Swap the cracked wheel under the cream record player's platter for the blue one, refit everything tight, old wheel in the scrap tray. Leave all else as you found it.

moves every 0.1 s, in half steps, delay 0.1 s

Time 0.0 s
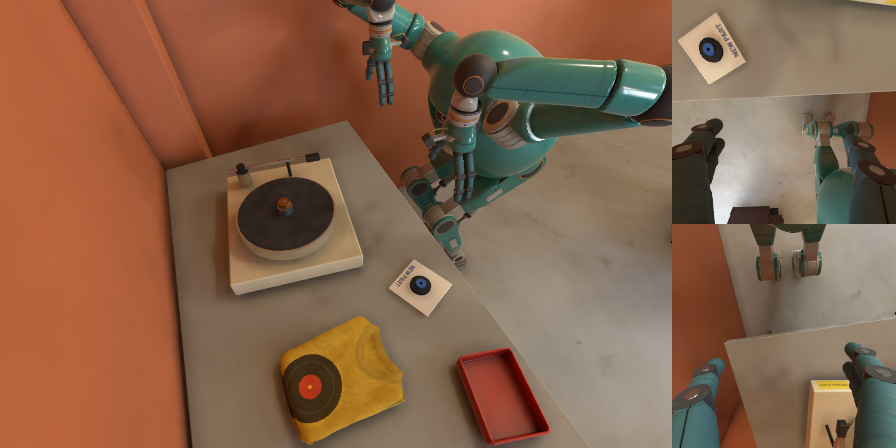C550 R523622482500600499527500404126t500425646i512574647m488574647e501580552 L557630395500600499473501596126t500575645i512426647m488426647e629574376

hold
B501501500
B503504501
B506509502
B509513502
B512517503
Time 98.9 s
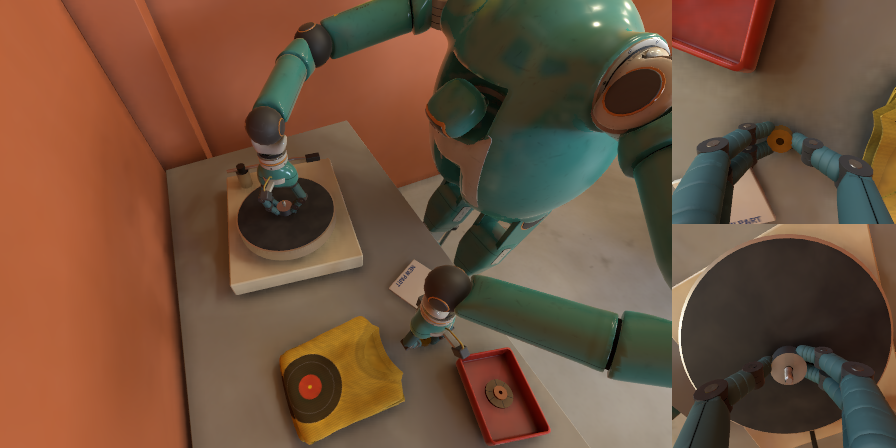C550 R460644386500600500401500517025t500482645i512521646m488526646e480581458 L535672313500600501411500455015t500515643i512482646m488483646e595586277

R500498500t500526488i500478491m500475491 L500496500t500476488i500522491m500522491
Rt500509497i500492498m500491498 L500478500t500478490i500521492m500520492
Rt500499500i500501500m500501500 L500456500t500479491i500520492m500519492
Rt500499499i500502500m500502500 L499434502t500480491i500519492e501456490
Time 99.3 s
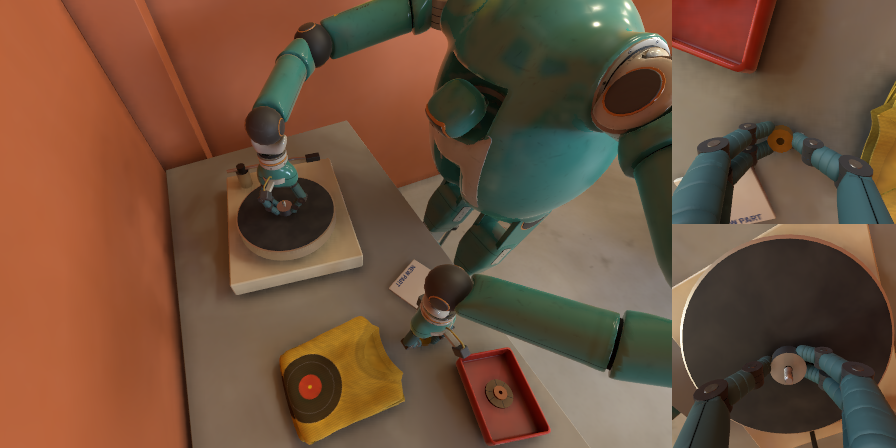C550 R459644386500600500401500517026t500480645i512521646m488527646e480581458 L535668313500600500411500455016t500516644i512482646m488483646e596583276

Rt500498499i500503500m500503500 L498418501500498500500t500481491i500518493m500517493
Rt500497499i500504500m500504500 L490402508500494500500t500481491i500517493
Rt500486500i500512500m500511500 L483390516500488500500t500481492m500516494
Ri500510500m500509500 L469392529500480500500
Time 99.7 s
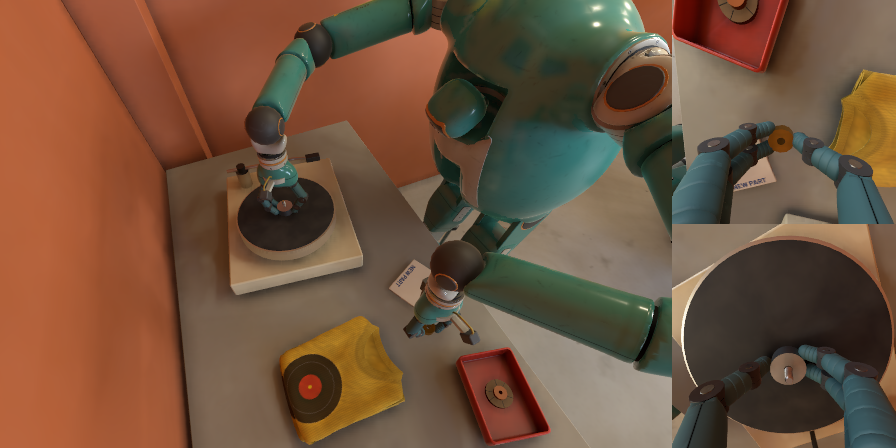C550 R460644386500600500401500517034t500477645i512525647m488530647e480581458 L534649314499600500412500452016t500516644i512483646m488483646e595573275

Rm500504500 L455402544501472498500t500482492i500516494
R500500500m500498500 L440422560501464498500
R500496500 L429442570501456498500m500515494
R500476500 L420464578500450500500e385516539
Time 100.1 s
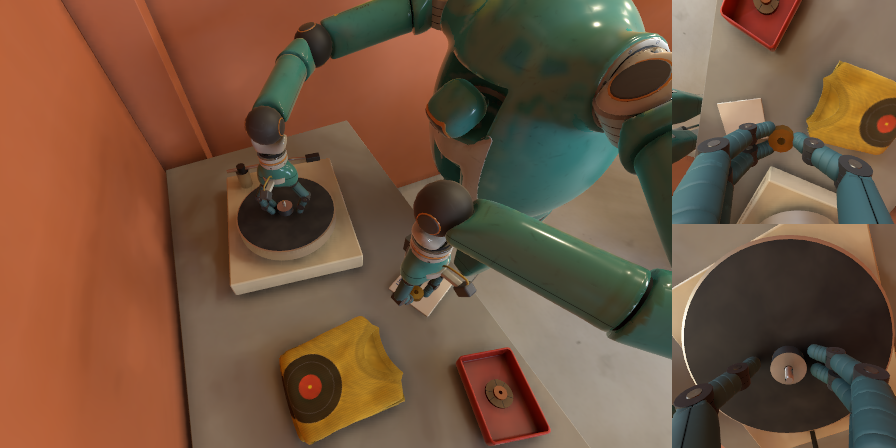C550 R460644386500600500401500517053t500465645i512534647m488536647e480581458 L523630324500600500426500433016t500516644i512483646m488483646e578573278

R499454504e492470506 L415482582500448500500
R499444520 L414494584500446500500
R497446543t500498501i500502500m500501500 L414496584500446500500
R495462579 L414498584500446500500
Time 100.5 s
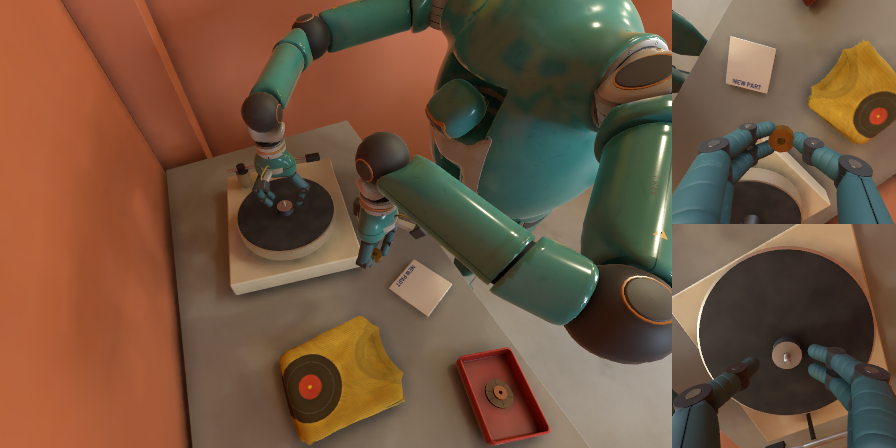C550 R459634389500600500401500517052t500465645i512534647m488534647e478574463 L505627342500600500457500410016t500516644i512483646m488483646e554577291

R494476610 L414498584500446500500
R494486625m500501500 L416498585499446502500
R492490626 L414496584499446502500
R493494625e529476612 L415496582499446502500
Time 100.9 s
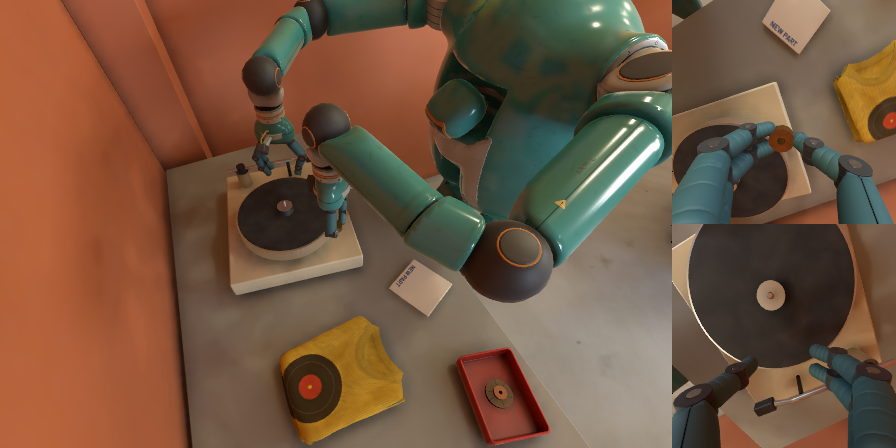C550 R458629412499600500401499517056t500463646i512536647m488535647e481572487 L486626360500600500497500400016t500516644i512483646m488483646e535578310

R494494625 L415498582499446502500
R494494625 L415498582499448502500
R492492626 L418496577499450502500
R493492625 L435496563501458502500
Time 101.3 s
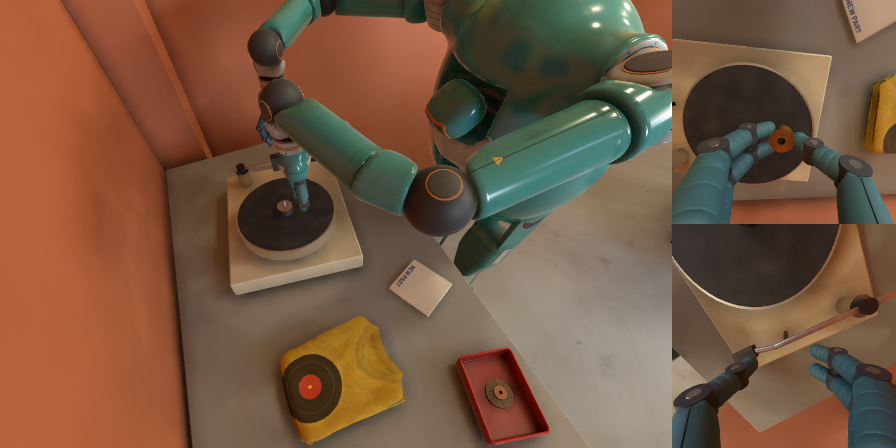C550 R457628436499600500401499517056t500463646i512536647m488535647e488567505 L470626376501600499531499405016t500516644i512483646m488483646e526576328

R494494619 L455498544501470502500
R496496596 L473500522499484502500
R495496569
R496498536
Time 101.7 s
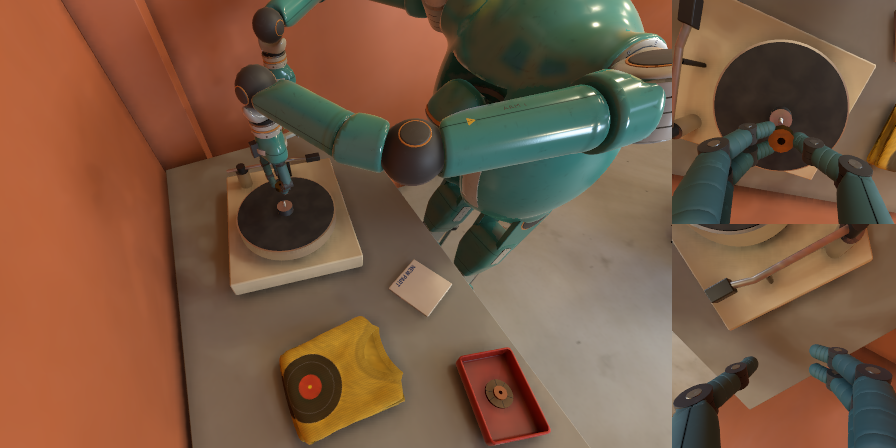C550 R455627461499600500401500516056t500463646i512536647m488535647e499560521 L460625387501600499552499415016t500516644i512483646m488483646e521572346

hold
R500500500
hold
hold
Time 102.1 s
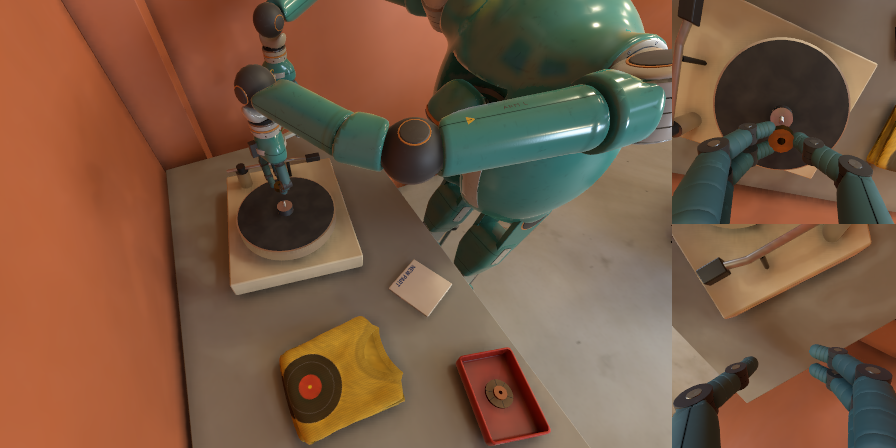C550 R455627466500600500401500517056t500463646i512536647m488535647e502559524 L459625386500600499553499415016t500516644i512483646m488483646e521572345

hold
hold
R500502500
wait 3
L499522502
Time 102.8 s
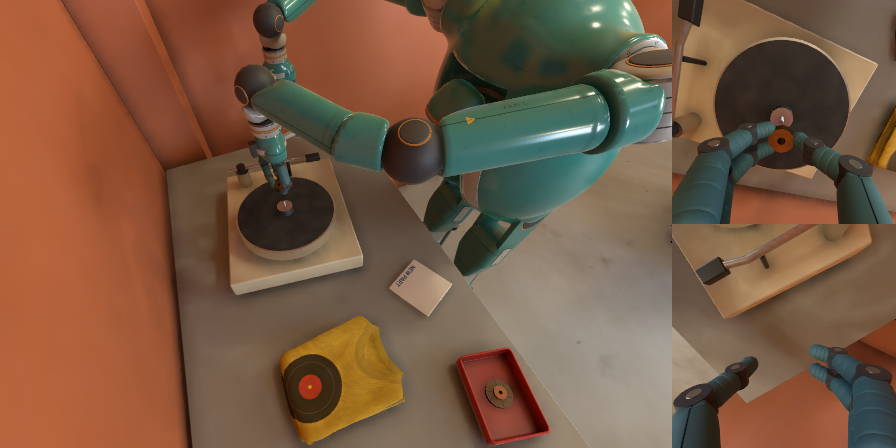C550 R455627466500600500401500517056t500463646i512536647m488535647e502559524 L459625386500600499552499415016t500516644i512483646m488483646e521572345

L499544502
L499548502
L498536499
L500526500
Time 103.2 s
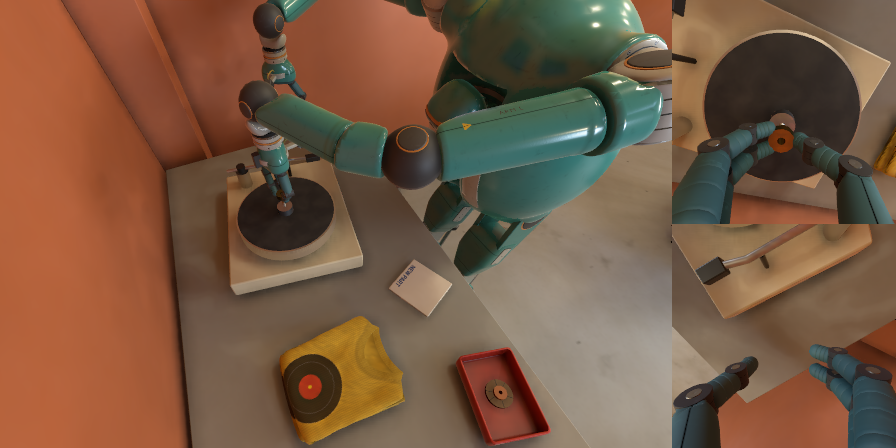C550 R455627466500600500401500517056t500463646i512536647m488535647e502559524 L459634387500600499553499415016t500516644i512483646m488483646e522576347

L500518500
hold
L500502500
hold
